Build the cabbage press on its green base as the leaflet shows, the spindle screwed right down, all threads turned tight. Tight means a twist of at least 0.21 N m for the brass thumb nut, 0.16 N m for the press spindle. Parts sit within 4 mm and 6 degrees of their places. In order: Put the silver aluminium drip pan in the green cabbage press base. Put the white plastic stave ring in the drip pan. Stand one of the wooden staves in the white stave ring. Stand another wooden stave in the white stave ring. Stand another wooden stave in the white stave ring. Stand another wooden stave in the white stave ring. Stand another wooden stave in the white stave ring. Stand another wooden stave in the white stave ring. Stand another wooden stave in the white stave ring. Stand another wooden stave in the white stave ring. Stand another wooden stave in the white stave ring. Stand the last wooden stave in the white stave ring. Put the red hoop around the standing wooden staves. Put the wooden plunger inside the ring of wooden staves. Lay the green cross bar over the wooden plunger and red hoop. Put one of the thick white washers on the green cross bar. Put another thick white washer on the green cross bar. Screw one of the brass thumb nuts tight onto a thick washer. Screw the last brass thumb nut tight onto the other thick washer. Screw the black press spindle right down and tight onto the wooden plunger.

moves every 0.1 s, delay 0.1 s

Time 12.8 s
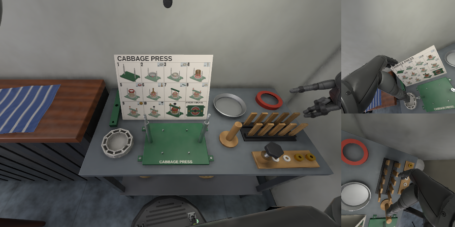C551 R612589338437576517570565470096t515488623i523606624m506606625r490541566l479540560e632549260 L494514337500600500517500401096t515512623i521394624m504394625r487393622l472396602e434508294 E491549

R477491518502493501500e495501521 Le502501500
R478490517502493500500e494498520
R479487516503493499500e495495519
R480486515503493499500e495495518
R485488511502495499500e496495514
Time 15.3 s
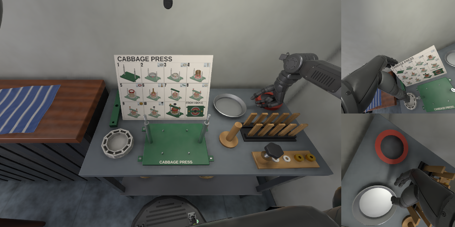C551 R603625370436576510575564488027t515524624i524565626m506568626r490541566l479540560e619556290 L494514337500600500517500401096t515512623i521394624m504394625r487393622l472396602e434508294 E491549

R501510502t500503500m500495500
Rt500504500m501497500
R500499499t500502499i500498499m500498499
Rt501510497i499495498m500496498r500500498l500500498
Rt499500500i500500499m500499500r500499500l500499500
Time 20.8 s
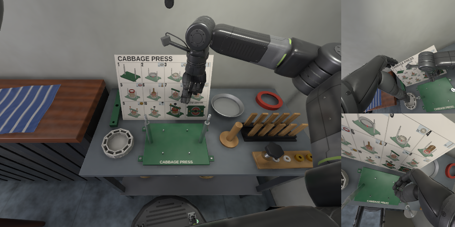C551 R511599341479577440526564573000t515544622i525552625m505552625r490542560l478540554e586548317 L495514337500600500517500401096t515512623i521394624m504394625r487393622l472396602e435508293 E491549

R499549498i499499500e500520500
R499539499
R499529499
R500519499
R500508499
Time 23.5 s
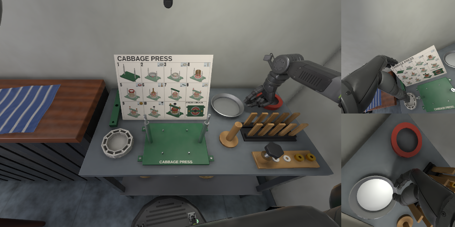C551 R596625369436577499577564500015t514531624i524562625m507562625r491540566l479539559e617556292 L494514337500600500517500401096t515512623i521394624m504394625r487393622l472396602e434508294 E491549

R509505501500515500500
hold
hold
hold
R492507499501499499500
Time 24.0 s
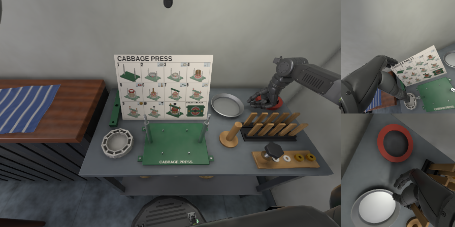C551 R600627371437577510575564487015t514531624i524562625m507562625r491540566l479539559e617557291 L494514337500600500517500401096t515512623i521394624m504394625r487393622l472396602e434508294 E491549

R485516500
R481520501
R484516502
R490509500
R496503499
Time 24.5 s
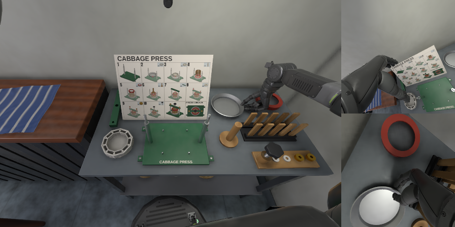C551 R593635372437577510576564488015t514531624i524562625m507562625r491540566l479539559e615560294 L494514337500600500517500401096t515512623i521394624m504394625r487393622l472396602e434508293 E491549

hold
Rt501502500i500497500m500498500
Rt501505500i500495500m500496500
Ri500495500m500496500
Rt500504500i500494500m500496500
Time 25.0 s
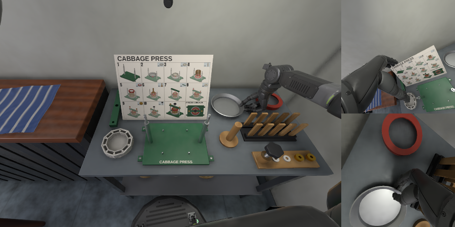C551 R593635372437577511576564488010t515534624i524558626m507559625r491540566l479539559e615560294 L495514336500600500517500401096t515512623i521394624m504394625r487393622l472396602e434508294 E491549

Rt500504500i500494500m500496500
R499498499t500504500i500494500m500495500
Rt500504500m500495500
Rt499500500m500498500
Rt501511496i498493497m499496498r500500499l500500499
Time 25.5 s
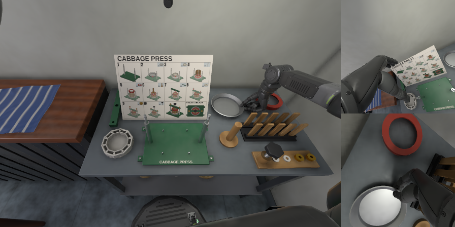C551 R593635372437577510576564488000t515538625i524553626m507553626r491540566l479539559e615560294 L495514337500600500517500401096t515512623i521394624m504394625r487393622l472396602e434508294 E491549

Rt502523490i496488494m499491494r500500497l501500498
Rt504531485i495484492m498488492l501500497
Rt504529486r500500497
Ri496483493m500488493r499500497l501500497
Ri495484493
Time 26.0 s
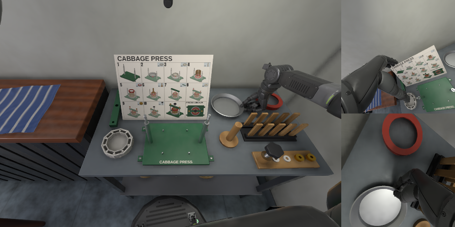C551 R593635372437577510576564488000t516540624i525552626m504552624r490540562l479539556e615560294 L495514336500600500517500401096t515512623i521394624m504394625r487393622l472396602e434508293 E491549

Rr500500497l500500498
Rt503529486m496490495r500501497l500500498
R499491499
R499479499m497489494r500501498l500501498
R499465499
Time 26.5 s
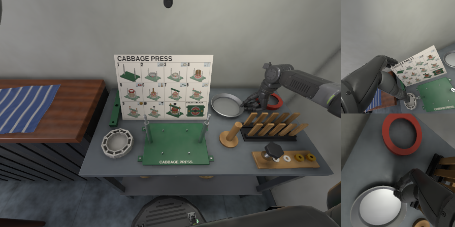C551 R593632371437577510576564488000t514540624i522552626m505552624r490541558l479539553e616559293 L495514336500600500517500401096t515512623i521394624m504394625r487393622l472396602e434508293 E491549

R500453499r500501498e505482496
R500443499500496500500
R499435500500490501500t504530485r499501499l500501499
R498430501500484501500
R499429501500482501500
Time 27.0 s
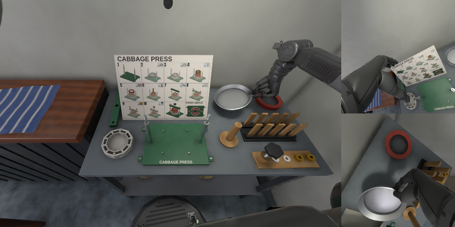C551 R593605372437577503577564496000t515539624i522551626m507552624r490542556l478541551e617551292 L494514337500600500517500401096t515512623i521394624m504394625r487393622l472396602e434508294 E491549

R498429501500481501500
R496429501500481501500e488475513
R489431500500481501500e485474515
R479433500500479500500e480472517 Le502500500
R466443499500477500500e477476518
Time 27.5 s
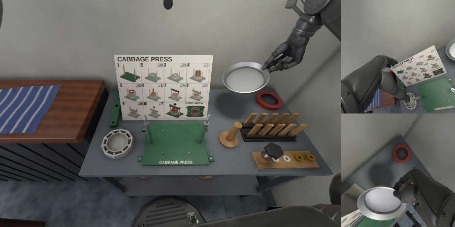C551 R589572372439577483574564522000t515539624i522551626m507552624r490542556l478541551e611539298 L494515337500600500517500401096t515512623i521394624m504394625r487393622l472396602e434508294 E491549

R451454499500475501500e474478519
R440470498500476501500
R433484496500478501500e476487516
R431494492499480501500e478489513
R431497487499481501500
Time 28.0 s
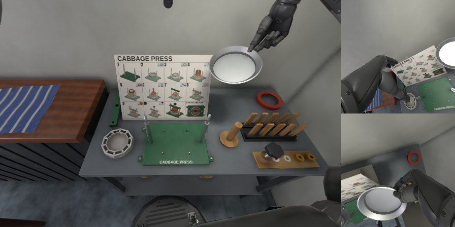C551 R562559369450577460560564548000t515539624i522551626m507552624r490542556l478541551e599530306 L495514336500600500517500401096t515512623i521394624m504394625r487393622l472396602e434508293 E491549

R432498481500481501500e481493511
R434498475500481501500e483491508
R438499469500481500500e484492507
R440500464499481500500e483496508
R443505463499480501500e484499508
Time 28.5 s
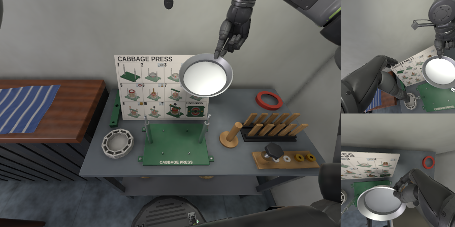C551 R531559356466577446542564565000t515539624i522551626m507552624r490542556l478541551e590527311 L495514336500600500517500401096t515512623i521394624m504394625r487393622l472396602e435508293 E491549

R446516463499479501500
R455532467499483501500
R466548474500490501500
R479558483
R489564491
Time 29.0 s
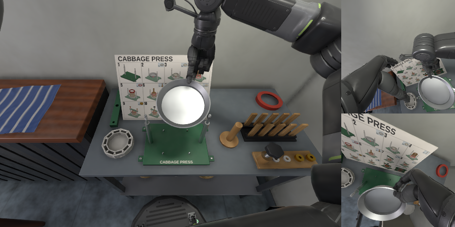C551 R512577342479577440525564573000t515539624i522551626m507552624r490542556l478541551e586534315 L495514337500600500517500401096t515512623i521394624m504394625r487393622l472396602e435508294 E491549

R496566496
R499564498499501500500t503531484i498486493m498489495r500501499l500501500
R499558498
R499549499
R499539499
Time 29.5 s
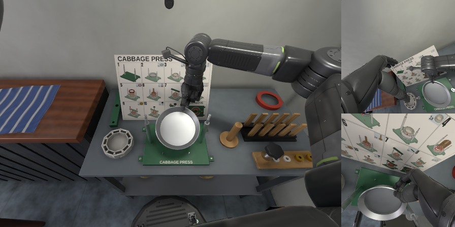C551 R511608341479577439525564572000t514539624i523552625m505553624r490543556l478542551e586549317 L495514336500600500517500401096t515512623i521394624m504394625r487393622l472396602e435508293 E491549

R500529499
R500517499i497486494m500490495
R500507499
hold
Rt504530485i498483493
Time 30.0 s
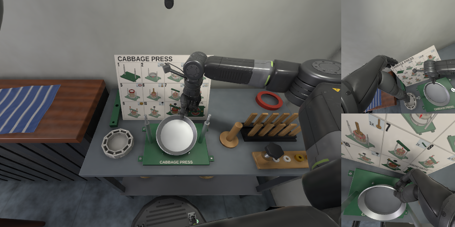C551 R511617341478577440525564572000t514539624i521553626m504552624r490543556l478542551e586553317 L495514336500600500517500401096t515512623i521394624m504394625r487393622l472396602e435508293 E491549

hold
R499499499
R499504499
R499510499
R500514499t503530485i499482492m501491496
